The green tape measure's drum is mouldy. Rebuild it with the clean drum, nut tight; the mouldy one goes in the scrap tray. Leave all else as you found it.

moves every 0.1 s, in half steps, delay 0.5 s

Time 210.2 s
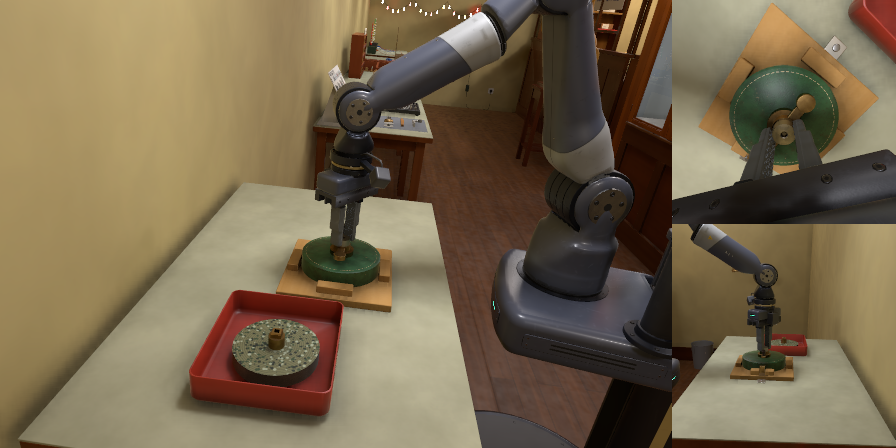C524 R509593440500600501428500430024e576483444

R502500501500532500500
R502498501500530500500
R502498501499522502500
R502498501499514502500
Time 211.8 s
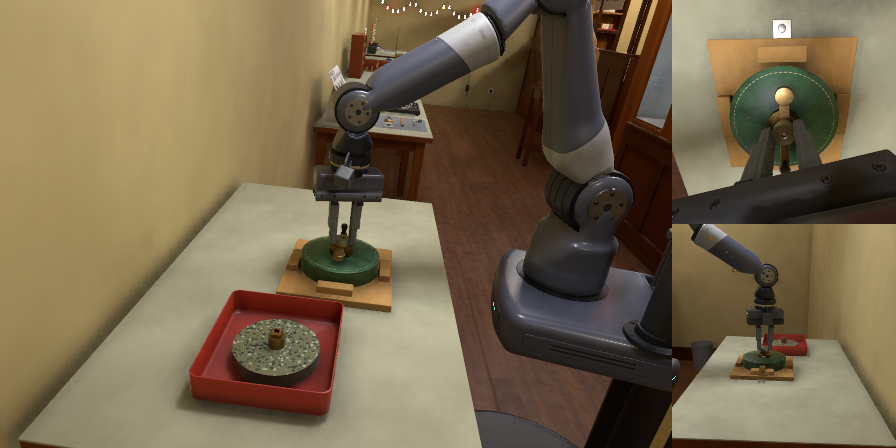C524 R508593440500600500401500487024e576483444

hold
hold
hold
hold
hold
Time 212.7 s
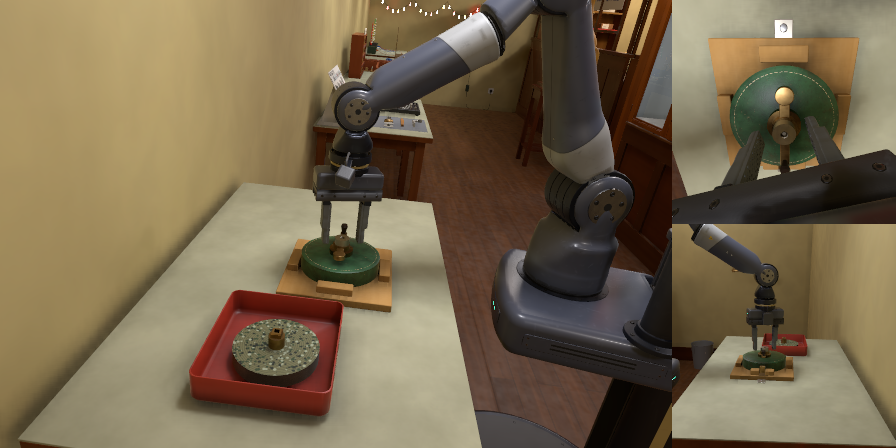C524 R508593440500600500401500485055e576484444

R509414502
R519414502
R526422502
R532438504
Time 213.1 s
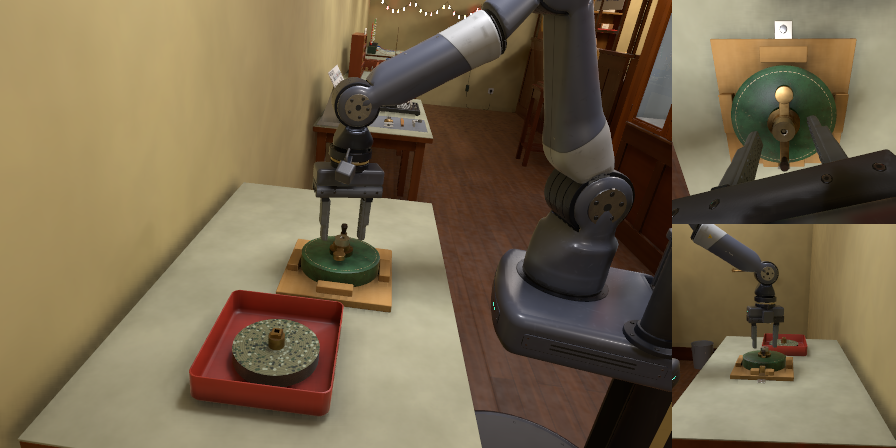C524 R508590440500600500401500485055e577483444

R535454504
R530470503
R524482501
R514492501
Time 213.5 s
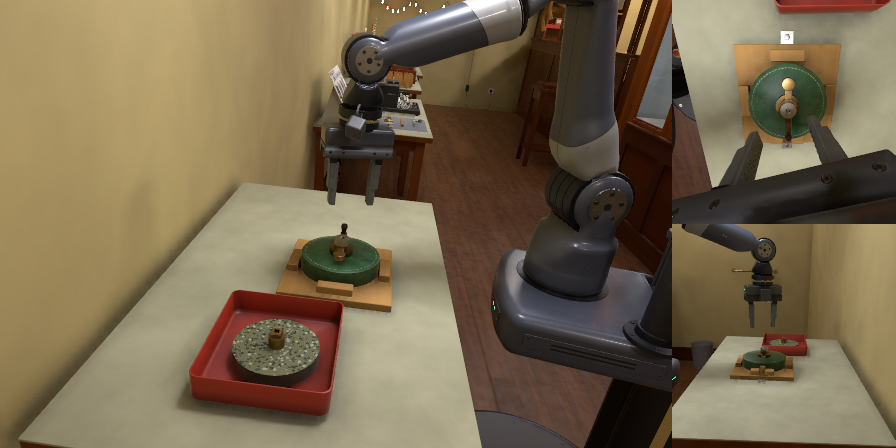C524 R511573440500600500401499485055e586479445

hold
hold
hold
hold
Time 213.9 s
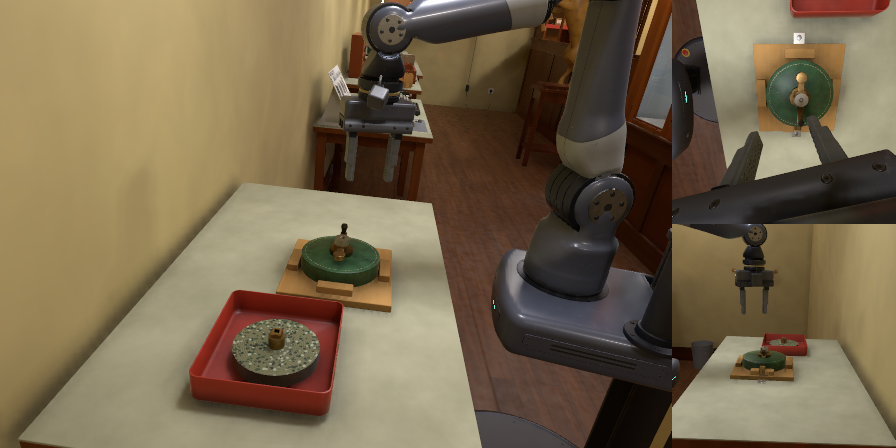C524 R517564441499600500401499485055e596476446

hold
hold
hold
hold
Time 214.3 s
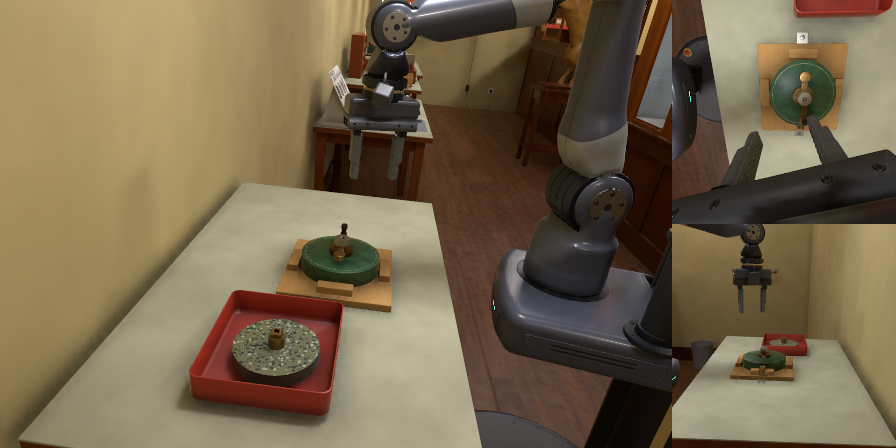C524 R519563441500600500401500485055e598476446

hold
hold
hold
hold
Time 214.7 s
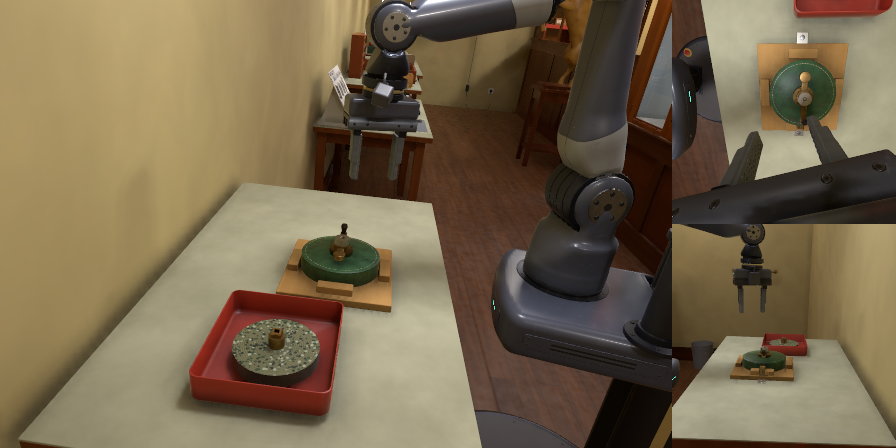C524 R519564441500600500401500485055e598476446

hold
hold
hold
hold
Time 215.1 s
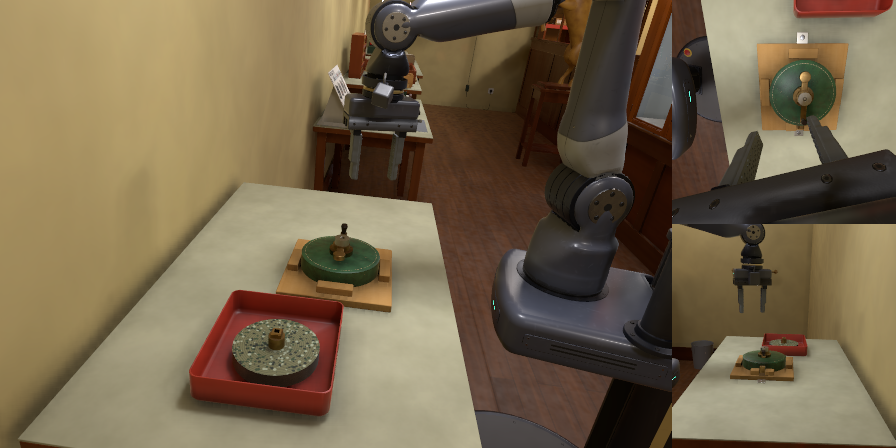C524 R519564441500600500401500485055e598476446

done
